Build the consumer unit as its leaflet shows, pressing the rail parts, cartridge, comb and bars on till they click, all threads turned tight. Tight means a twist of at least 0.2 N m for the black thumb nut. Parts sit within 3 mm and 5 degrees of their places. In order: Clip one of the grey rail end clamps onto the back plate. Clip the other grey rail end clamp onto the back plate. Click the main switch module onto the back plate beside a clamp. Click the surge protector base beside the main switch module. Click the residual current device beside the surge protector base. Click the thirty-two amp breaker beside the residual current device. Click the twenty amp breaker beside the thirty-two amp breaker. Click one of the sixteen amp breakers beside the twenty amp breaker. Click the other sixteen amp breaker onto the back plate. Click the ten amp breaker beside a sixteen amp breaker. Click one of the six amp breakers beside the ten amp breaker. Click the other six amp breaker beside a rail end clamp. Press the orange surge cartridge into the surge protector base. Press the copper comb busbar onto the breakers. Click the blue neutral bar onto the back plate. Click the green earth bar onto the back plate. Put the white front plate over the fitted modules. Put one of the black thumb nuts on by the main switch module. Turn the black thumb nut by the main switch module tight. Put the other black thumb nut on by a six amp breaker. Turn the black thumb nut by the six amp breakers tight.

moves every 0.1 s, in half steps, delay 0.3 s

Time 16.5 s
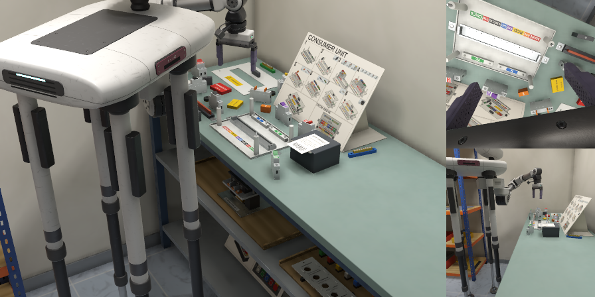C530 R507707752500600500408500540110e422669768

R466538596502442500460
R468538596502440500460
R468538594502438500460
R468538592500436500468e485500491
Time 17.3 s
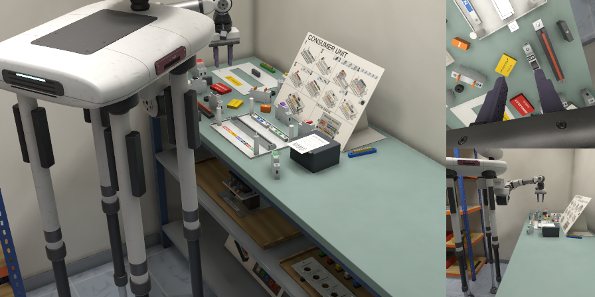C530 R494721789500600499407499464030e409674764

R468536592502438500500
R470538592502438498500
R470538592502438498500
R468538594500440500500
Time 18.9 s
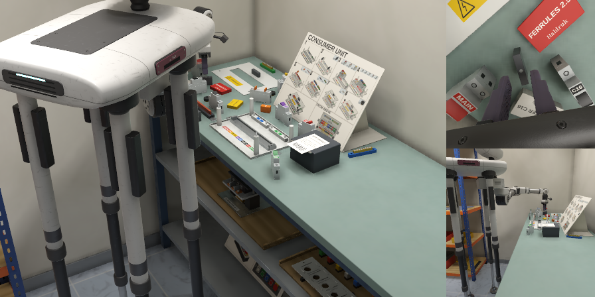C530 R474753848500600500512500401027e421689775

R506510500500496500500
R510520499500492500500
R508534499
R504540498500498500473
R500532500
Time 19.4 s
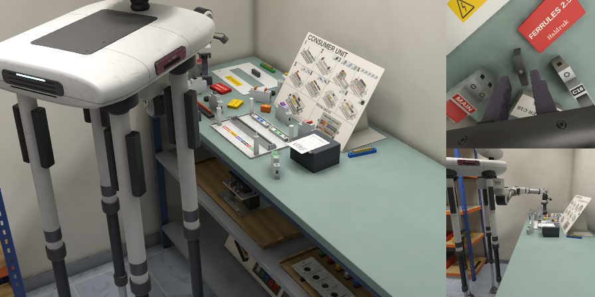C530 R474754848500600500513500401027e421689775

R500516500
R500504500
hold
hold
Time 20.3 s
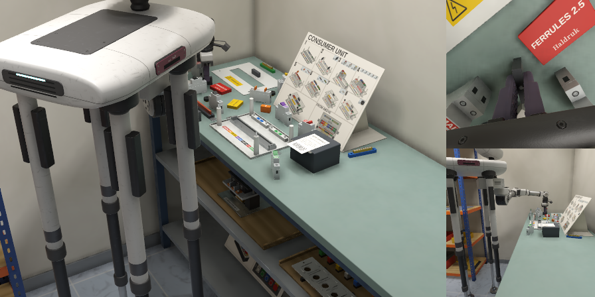C530 R475762847500600500516500401010e421693776

R510422473498494500500
R522426443498492500500
R532438412498488500500
R539456392500486500500
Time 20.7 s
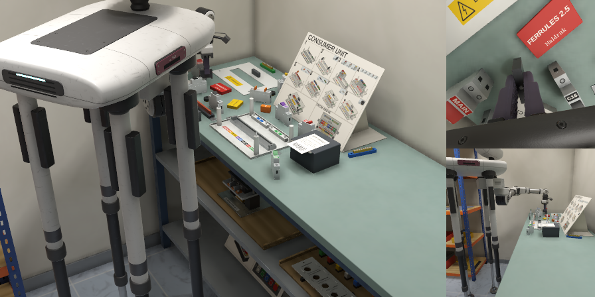C530 R476751846500600500518500402010e421689775

R544474385498484500500
R546486381498484500500e471492482
R544490379498484500500e475500486
R544494381498484498500e481504491
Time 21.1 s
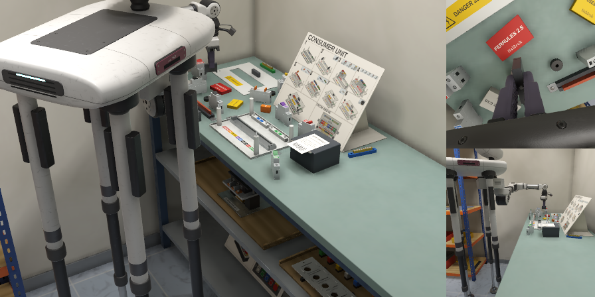C530 R483739827500600501526501403010e415678770

R546492381498482498500e490508497
R546494381498482500500e500504502
R544500381498484500500e510488501
R544512381498486500500e517498509
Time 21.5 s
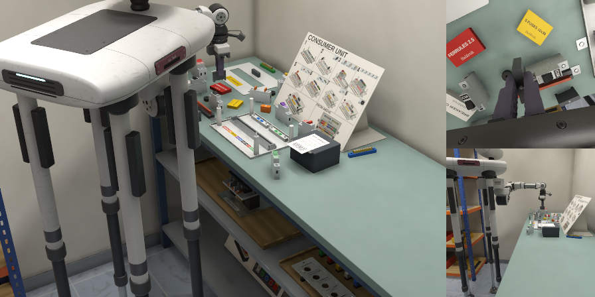C530 R492737802500600501537500407010e410676766

R541528388498486500500e523524522
R534550414498488500500e524532526
R522564445498492500500
R510560473
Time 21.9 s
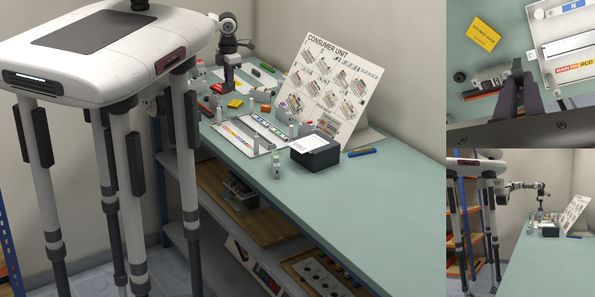C530 R501738777500600501548501412010e411676767

R503548490500498498500
R500532500
R500518502
R502508500
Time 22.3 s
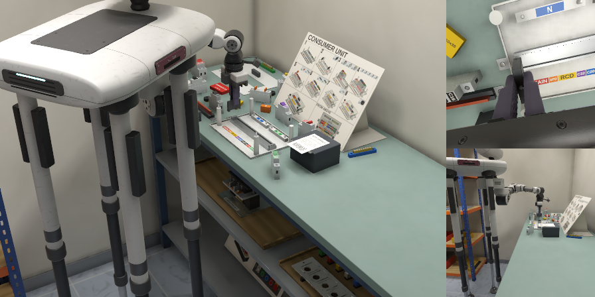C530 R505750767500600500552500415010e416681771

hold
R500500500
hold
R500502500
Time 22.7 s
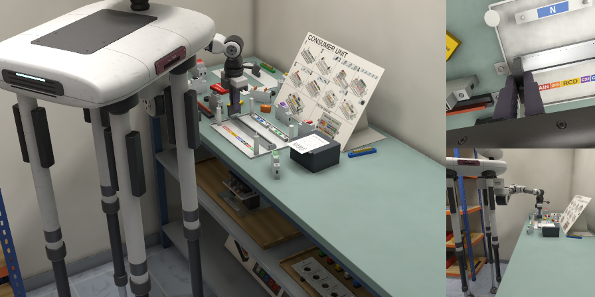C530 R505753767500600500553500415010e416683772

R502514498
R502524494
R502524496500498500500
R500518500
R498512502
R498510502
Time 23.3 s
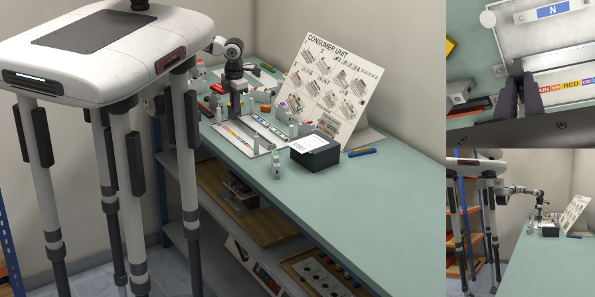C530 R506756766500600500553500415010e416685772

R498518502
R498528502
R498536504
R498544504
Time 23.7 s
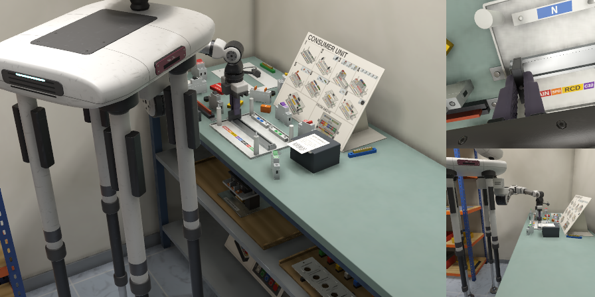C530 R506758766501600500553500415010e416686772

R500546504
R502542506
R504524506
R504510506
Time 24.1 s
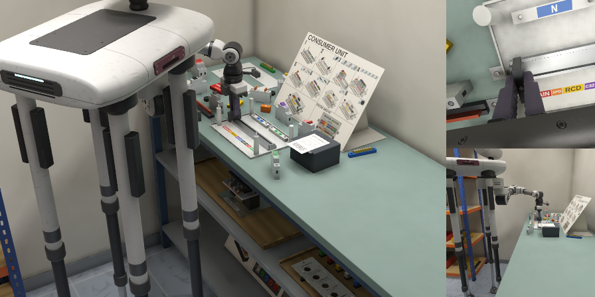C530 R505759766502600501553500415010e416686772

R504506506498500502500
hold
hold
hold
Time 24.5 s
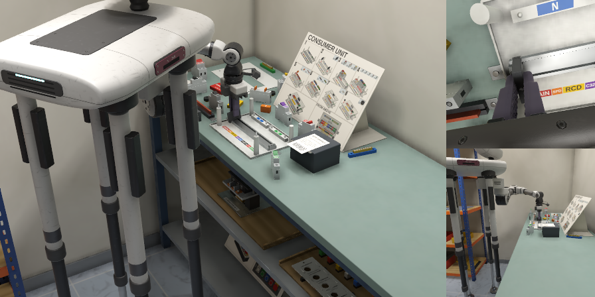C530 R505759766500600500553500415010e416686772

R500502502
R500498502
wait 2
R498492502
R498486502
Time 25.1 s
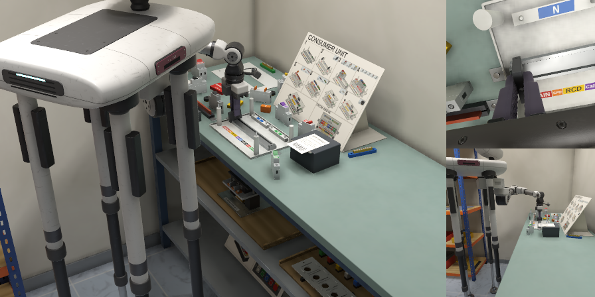C530 R506759766500600499553499415010e417686773

R500478500
R500474500
R500482500
hold
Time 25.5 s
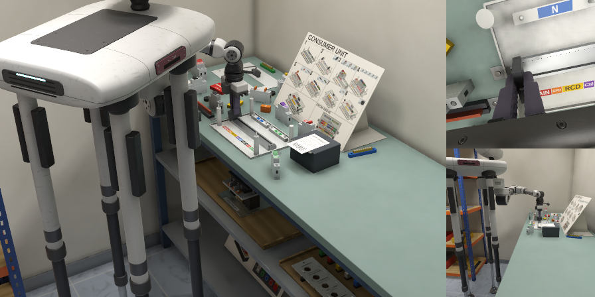C530 R505757766500600500553499415010e416685772

hold
hold
R491490511500500502500
R482482527498500504500
R473484550496500506500
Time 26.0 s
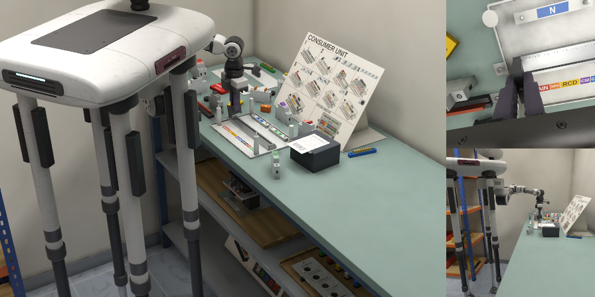C530 R506754767500600500553500415010e416683772

R475494569495500508500
R509502579495500510500
R547506577493500514500
R568510565493500512500
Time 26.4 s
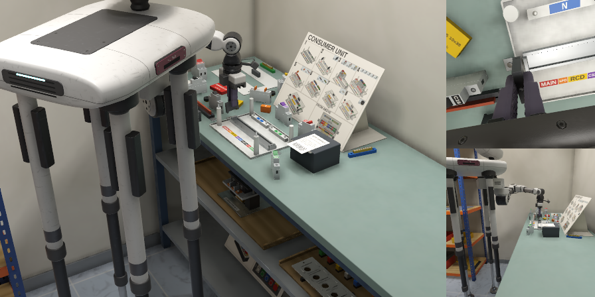C530 R502751772498600498553500415010e414683770

R567514549495500508500
R548520531500500506500
R529526516500500504500
R514524507
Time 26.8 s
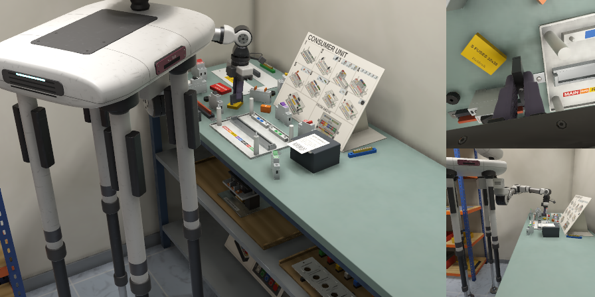C530 R509753788489599492553499415010e427684776

R506516502
R500508500
hold
hold
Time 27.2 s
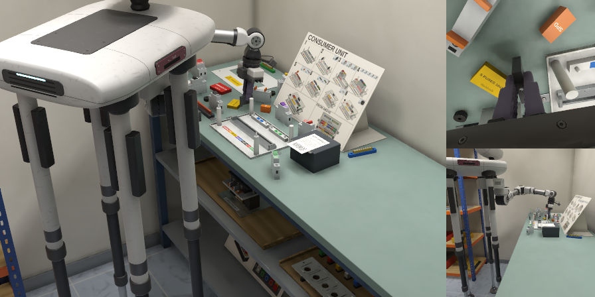C530 R516757792486599491553500415010e437687779

hold
R500508500
R500516500
R502518500
R502516500
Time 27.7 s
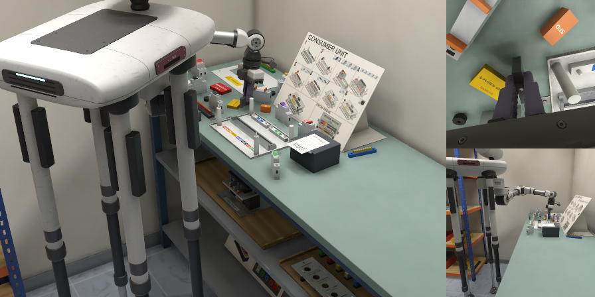C530 R516758792486599491553500415010e437688779

R500512500
R498510500
hold
hold
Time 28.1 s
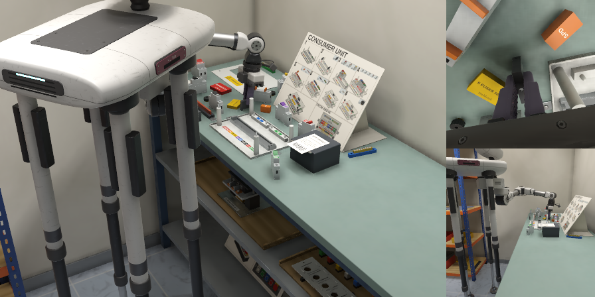C530 R516762792486599491553500415010e437689779

R500506500500500502515
R500502500
hold
hold
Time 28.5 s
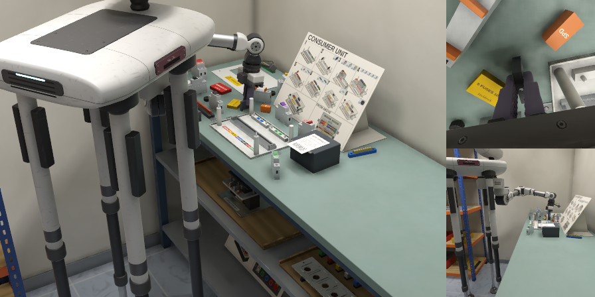C530 R516762792487599492553500415010e437689779

R498500500
hold
hold
hold
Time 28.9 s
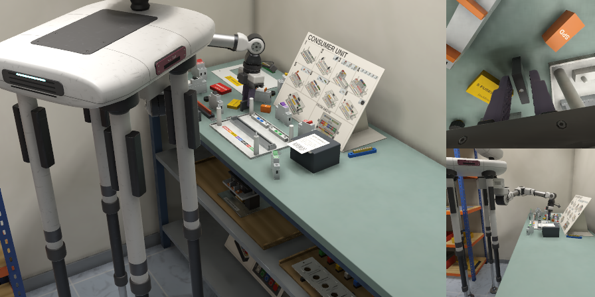C530 R516762792486599492553500415025e437689779

R500500500505500490500
R500502498509500483500
R500502498511500481500e454510491
R502502500509500485475
R500502500505500490500
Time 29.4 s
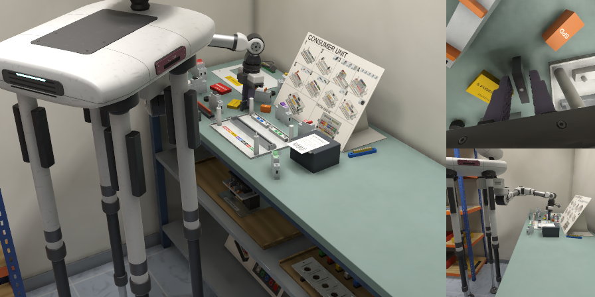C530 R516762792489599493553500415025e435689779

R500500500
hold
hold
hold
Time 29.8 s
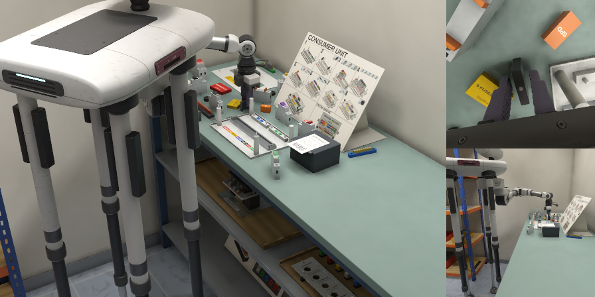C530 R516762792500600499553500415025e428691778

hold
hold
R500480500
R498460498
R485446491
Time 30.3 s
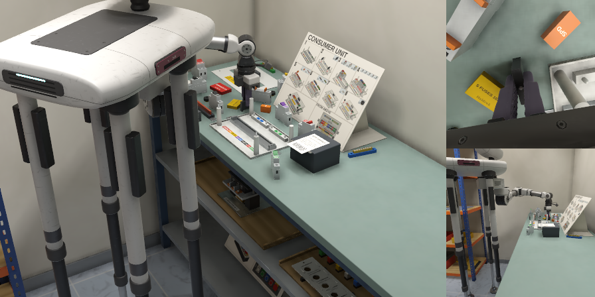C530 R516762792500600499553499415010e428691778

R467446478
R442452462
R427464445
R443474426
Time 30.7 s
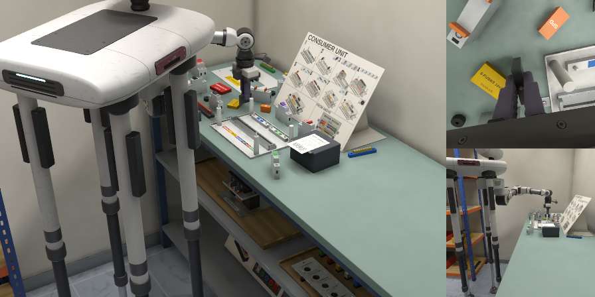C530 R514754791500600500553500415010e427687776

R474484412500502502500
R508500416
R526518434
R523532461
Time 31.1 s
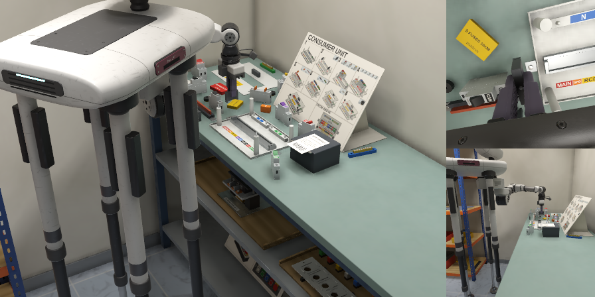C530 R502746778501600500553500415010e413681770

R509538487
R502530498
R500518500
R500508500
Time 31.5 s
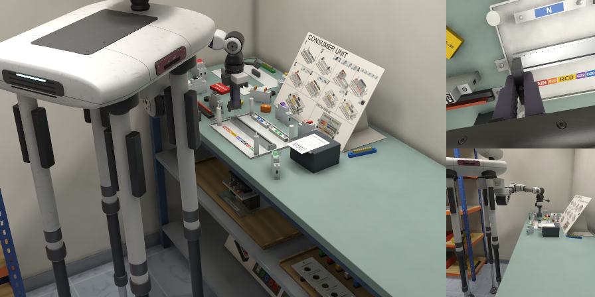C530 R506750766500600500553500415010e416680771

hold
hold
R500512500
R500522498
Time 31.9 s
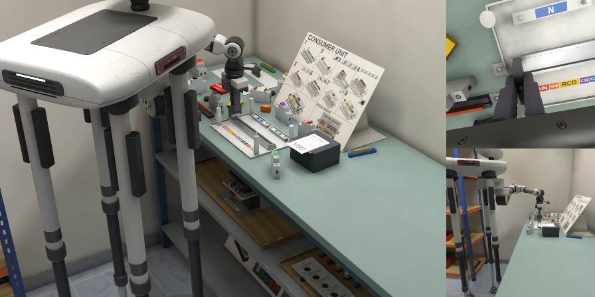C530 R506754766500600500553500415010e417682771

R500522498
R500516500
R500510502
R500508502
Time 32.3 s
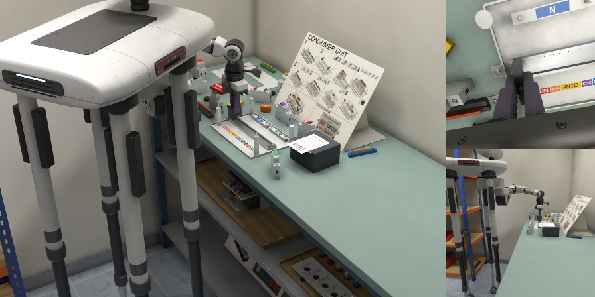C530 R506757766500600500553500415010e417683772

R500514502
R500520502
R498522500
R498528500
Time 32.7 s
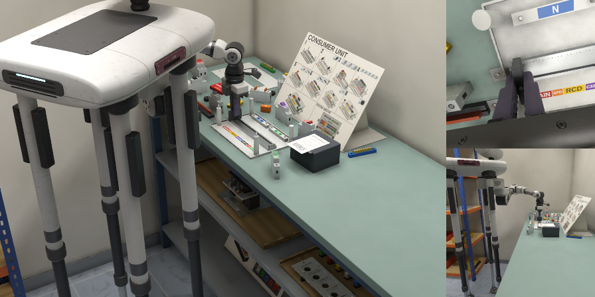C530 R506759766500600500553500415010e417684772

R498532500
hold
R496518500e496514502
R496504500
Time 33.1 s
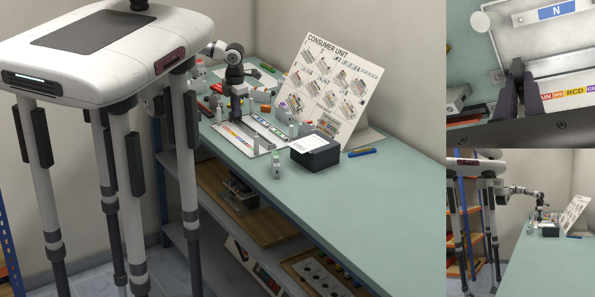C530 R506760766500600500553500415010e418685773

R496500500
hold
hold
R498498500
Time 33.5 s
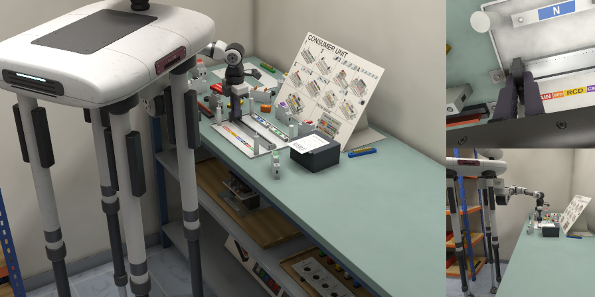C530 R506760766500600500553500415010e417686773

hold
hold
R498498500500498500513
R498500500
hold
R498500500
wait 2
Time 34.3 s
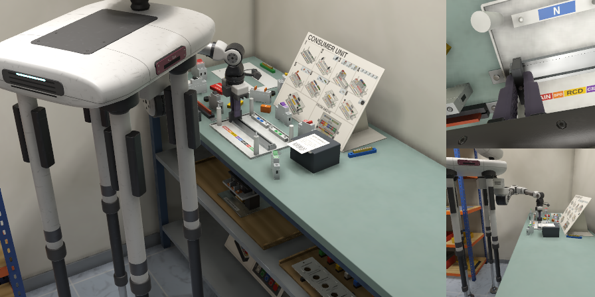C530 R506760766500600500553500415014e417686773

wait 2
R500478500500500500540
R494456498500500500540
R469448482498498502540
R440454464498496504540
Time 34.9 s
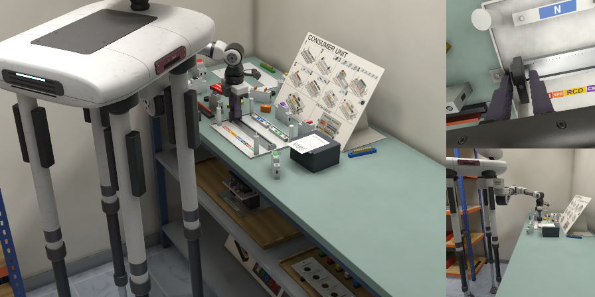C530 R506760766500600500553500415023e417686773

R411464456496494506500
R392472461496494506500
R389482505496492506500
R400492552496492506500
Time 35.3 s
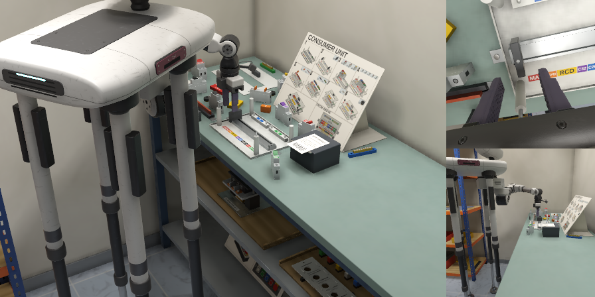C530 R499750763499600499554500416054e411680768

R421504577496492506500
R443516574496494506500
R469530548
R487538521
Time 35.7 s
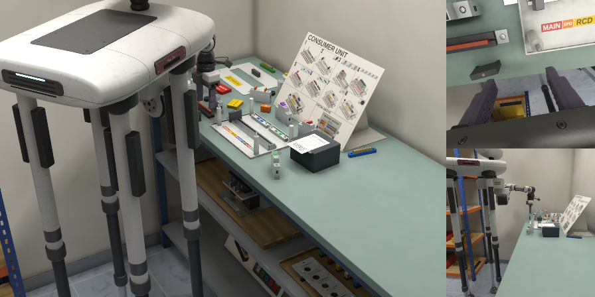C530 R477746763496600497559500419065e391680753

R498530506
R500518500
R500508500
hold
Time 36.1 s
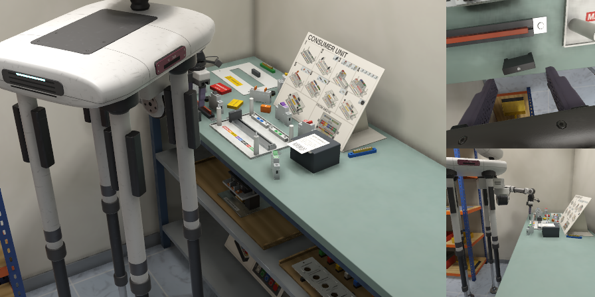C530 R469751774493600494561499421065e388683751

hold
hold
R502516500500496500500
R502532502500494500500e501520508
R502536502e499524508
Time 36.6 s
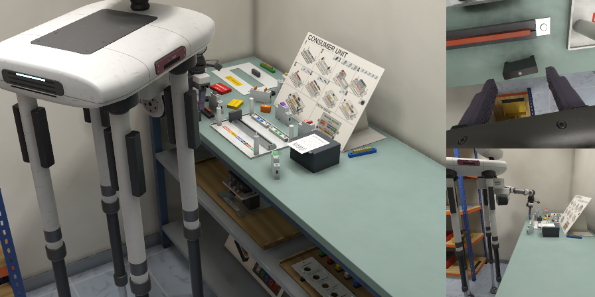C530 R469754774493600494561500421065e388684751

R502530502500498500475
R500520500
R500512500
hold
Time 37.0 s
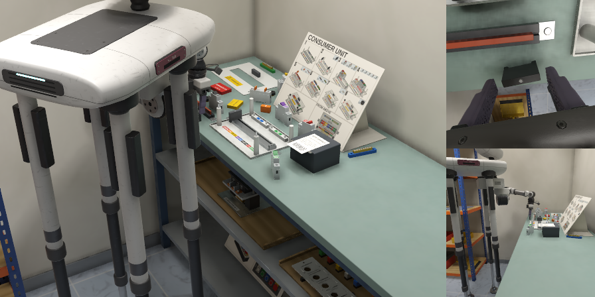C530 R470759774494600494563499422065e388687753

hold
hold
hold
hold
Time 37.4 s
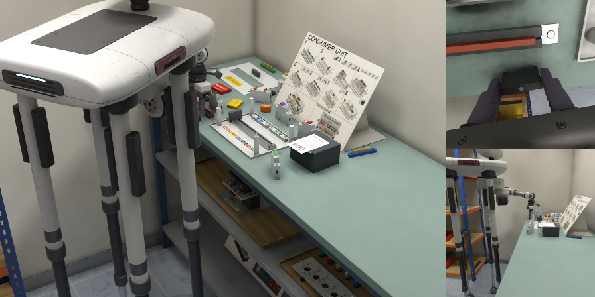C530 R470762774493600494564500423049e388689753

hold
R500478500
R502456496500502500500
R509440487500512500500
R518436471500522498500
R534444444500536498500
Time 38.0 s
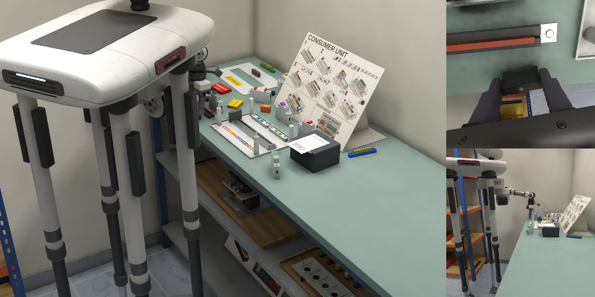C530 R470759774493600494563500423049e388688753

R549458421500548498500
R558472412500554498500
R560482412498556498500
R562488416498558498500
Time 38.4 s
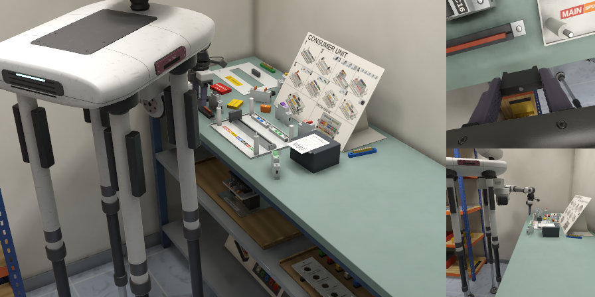C530 R475747765494600496547500412049e389682752

R567490420500558498500
R575492427500560498500
R579492433500560500500
R582494439500560500500
